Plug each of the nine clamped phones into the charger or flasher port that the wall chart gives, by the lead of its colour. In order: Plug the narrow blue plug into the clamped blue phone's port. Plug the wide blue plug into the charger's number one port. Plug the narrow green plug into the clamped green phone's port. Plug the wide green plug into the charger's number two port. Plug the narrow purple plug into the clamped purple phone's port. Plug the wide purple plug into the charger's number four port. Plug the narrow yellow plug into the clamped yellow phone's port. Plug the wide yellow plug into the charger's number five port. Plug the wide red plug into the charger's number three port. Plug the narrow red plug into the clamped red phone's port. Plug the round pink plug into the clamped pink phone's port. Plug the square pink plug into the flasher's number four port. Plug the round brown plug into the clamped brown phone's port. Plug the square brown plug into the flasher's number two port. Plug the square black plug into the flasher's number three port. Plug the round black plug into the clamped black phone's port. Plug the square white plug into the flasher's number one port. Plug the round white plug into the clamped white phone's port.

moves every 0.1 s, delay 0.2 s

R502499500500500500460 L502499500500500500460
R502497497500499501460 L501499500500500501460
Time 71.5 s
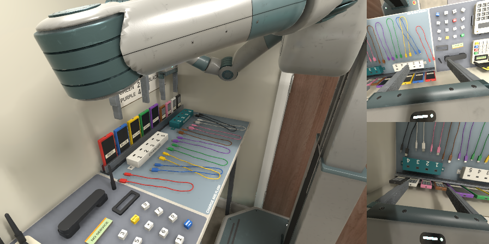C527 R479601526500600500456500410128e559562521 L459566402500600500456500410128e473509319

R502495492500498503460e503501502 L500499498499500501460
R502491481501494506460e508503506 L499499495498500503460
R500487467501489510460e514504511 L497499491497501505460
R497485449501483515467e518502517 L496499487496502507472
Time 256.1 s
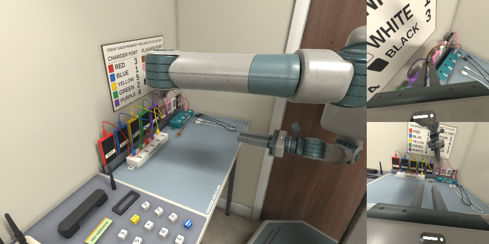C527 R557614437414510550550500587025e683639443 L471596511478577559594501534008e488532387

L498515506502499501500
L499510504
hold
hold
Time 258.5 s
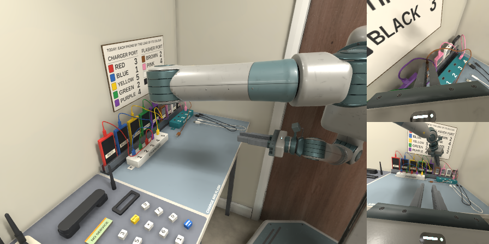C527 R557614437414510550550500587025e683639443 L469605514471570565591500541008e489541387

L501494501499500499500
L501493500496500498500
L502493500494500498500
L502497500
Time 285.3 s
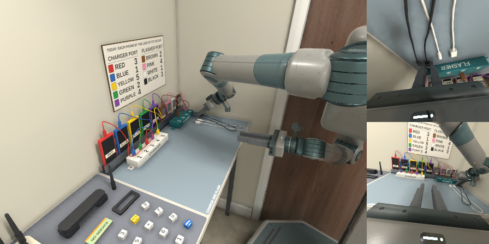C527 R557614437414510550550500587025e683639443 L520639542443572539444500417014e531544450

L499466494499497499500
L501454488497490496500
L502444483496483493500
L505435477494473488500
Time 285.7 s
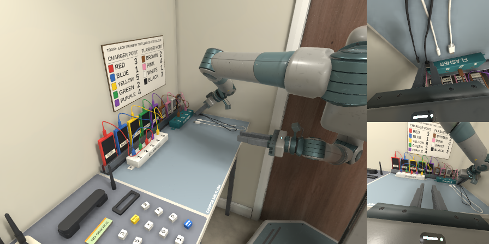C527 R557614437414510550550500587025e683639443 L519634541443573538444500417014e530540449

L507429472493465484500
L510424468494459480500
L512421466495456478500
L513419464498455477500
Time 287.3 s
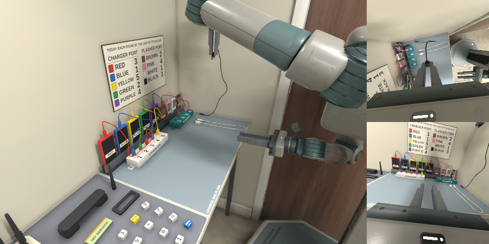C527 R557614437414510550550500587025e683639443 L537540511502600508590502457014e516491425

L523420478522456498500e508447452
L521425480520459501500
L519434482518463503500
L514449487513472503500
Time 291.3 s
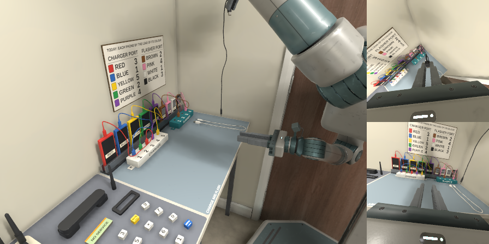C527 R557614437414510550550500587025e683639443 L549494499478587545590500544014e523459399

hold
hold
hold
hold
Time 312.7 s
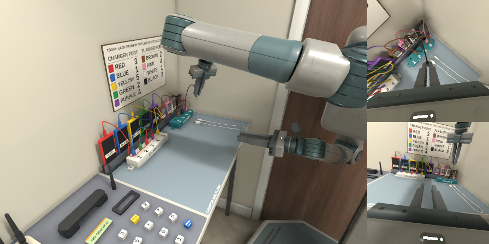C527 R557614437414510550550500587025e683639443 L515594514481590539590500543008e499513411

L462502565515501507500
L460502562512501506500
L460501558509500505500
L464504549507500504500
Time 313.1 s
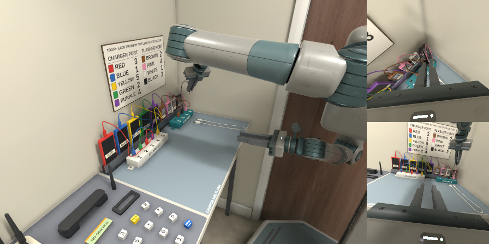C527 R557614437414510550550500587025e683639443 L505595536475578557591499542008e502520418

L471508538505500503500
L479514527504500502500
L487518517
L493519510
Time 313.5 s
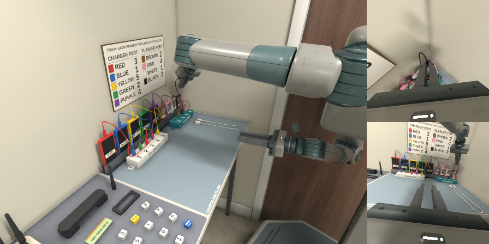C527 R557614437414510550550500587025e683639443 L494595553472572563591499541008e507527427

L496516505
L499510503
hold
hold
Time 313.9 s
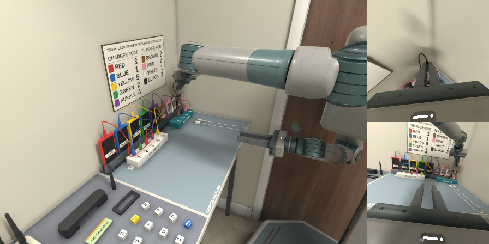C527 R557614437414510550550500587025e683639443 L490601557472571565591499541008e510533431

hold
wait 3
L501499498
hold
L500499498
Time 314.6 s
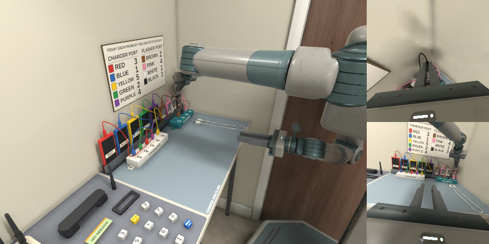C527 R557614437414510550550500587025e683639443 L490603558471571565591499541008e510534432

hold
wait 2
L502500499500500501500
L502501499
L502503499
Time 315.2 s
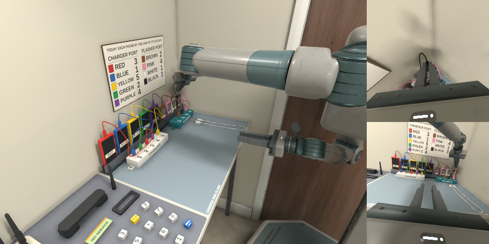C527 R557614437414510550550500587025e683639443 L490603558471571565591499541008e510534431

L502503499
L501503499
L501504499
L501505499
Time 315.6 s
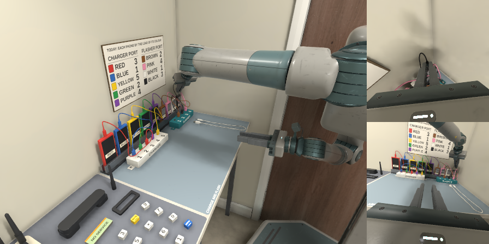C527 R557614437414510550550500587025e683639443 L490604557471571564591500541008e510534431

L501506499
hold
hold
hold
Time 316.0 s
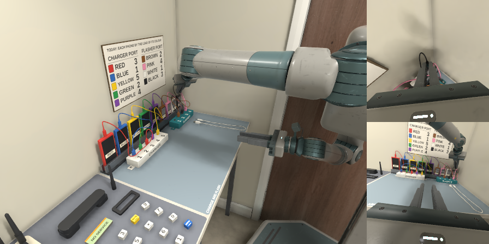C527 R557614437414510550550500587025e683639443 L490605557471571565591500541008e510536431

hold
L501502500
L501504500
L501507500499500499500e504504504
L501510500e504505503
L501512500e504507503
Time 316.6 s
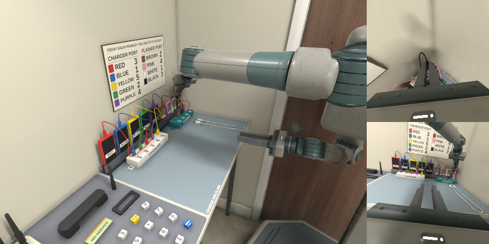C527 R557614437414510550550500587025e683639443 L490606557471570565591500541008e511536432

L501512500499500499500e504508503
L501512500499500498500e504508504
L501511500499500497500
L501511500499500499500
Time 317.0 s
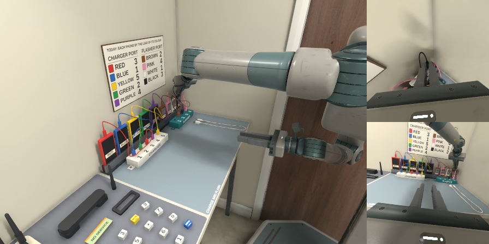C527 R557614437414510550550500587025e683639443 L490607557471570565591499541008e511537432

L502508500499500502500
L502505499
L502503499
hold
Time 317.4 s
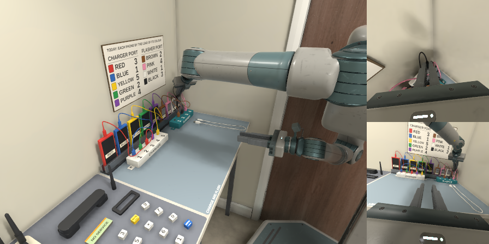C527 R557614437414510550550500587025e683639443 L490608557471570565591499541008e511537432

hold
hold
L501500500
L501497500
L501497500500500500500
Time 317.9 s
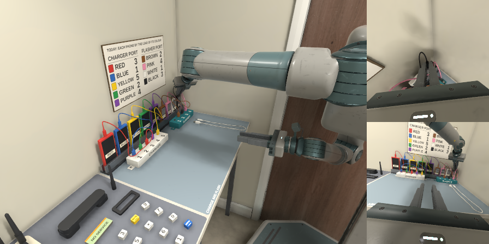C527 R557614437414510550550500587025e683639443 L490608557471570565591500541008e511537432

hold
hold
hold
hold
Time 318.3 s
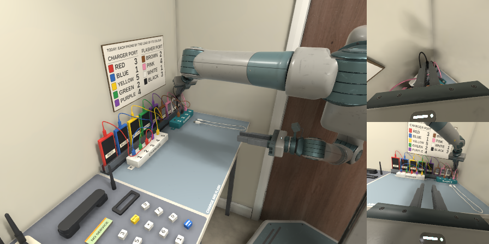C527 R557614437414510550550500587025e683639443 L490608557471571564591500541008e511537432

L501497499500500501519
hold
hold
L502500499
L502498498
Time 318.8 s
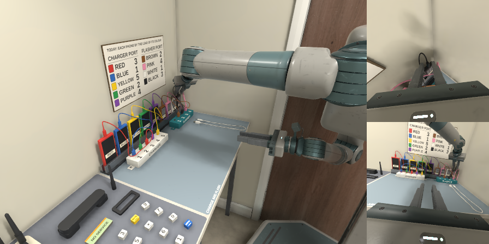C527 R557614437414510550550500587025e683639443 L490607558470571564591501541027e511536432

L503494496
L504487492500501500500
L506478486
L509471477498505499500
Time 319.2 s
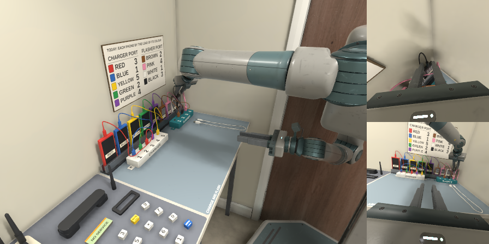C527 R557614437414510550550500587025e683639443 L490607557470571564591501541027e511536432

L513467468495510498500
L514471460491518497500
L515478457487525496500
L514487456484531496500
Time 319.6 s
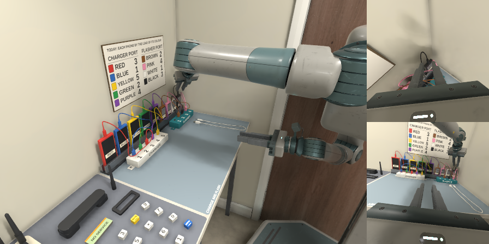C527 R557614437414510550550500587025e683639443 L493599550475572564593501535027e506530426

L514496458482535497500
L514502461481538499500
L515505464480540501500
L514507467480541503500
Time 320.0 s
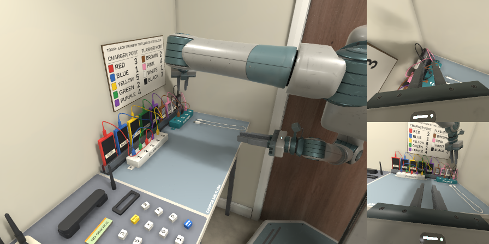C527 R557614437414510550550500587025e683639443 L497595536496583555600502504027e500524416

L515508469480541505500
L515509472480541508500
L515508475481540510500
L515508479482540513500
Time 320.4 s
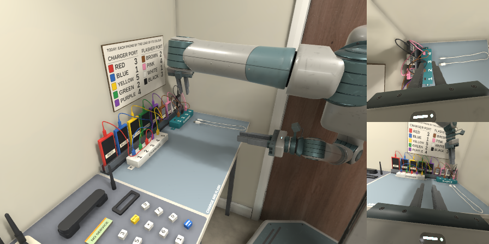C527 R557614437414510550550500587025e683639443 L501598526513593534592501461027e501526418

L515508482484540514500
L516508486486540516500
L516508489488540518500
L517508492490540519500
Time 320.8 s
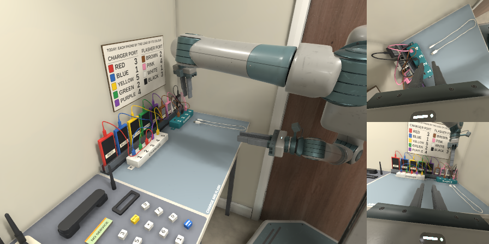C527 R557614437414510550550500587025e683639443 L505601520510599510566501425027e507525427

L518508496492540520500e518487519
L518509498494540520500e514487513
L519510501496540521500
L520515502498539521500
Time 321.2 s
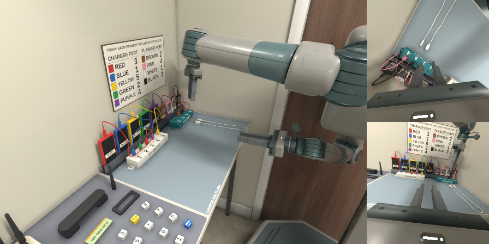C527 R557614437414510550550500587025e683639443 L510604517491600499527501404027e513522434

L520525503501537520500
L519536503502533517500
L515545503503527513500
L512548502503520509500
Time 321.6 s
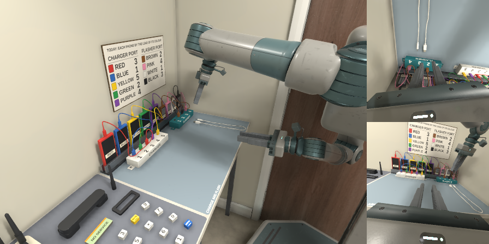C527 R557614437414510550550500587025e683639443 L516609518469595505484500401027e516519436

L508540501502512505500
L505528500
L503514500
L501506499
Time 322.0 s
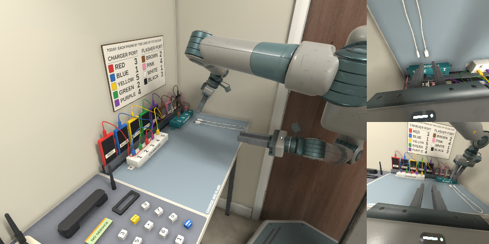C527 R557614437414510550550500587025e683639443 L519624519461591515463500407027e516525438

hold
hold
hold
L500501500501500503500
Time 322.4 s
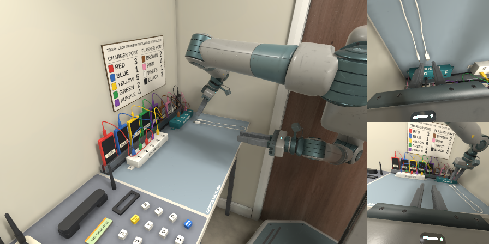C527 R557614437414510550550500587025e683639443 L520626519461591516462500407027e517527438

L500504500503499507500
L500510500505498514500
L499515500508498520500
L499518501509498523500
L499518501509498522500
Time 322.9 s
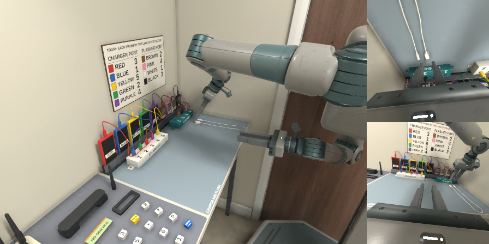C527 R557614437414510550550500587025e683639443 L519628519456588517463500407027e518528440

L500515501507498516500
L501514500504499510500
L500513500
L500513499501500502500
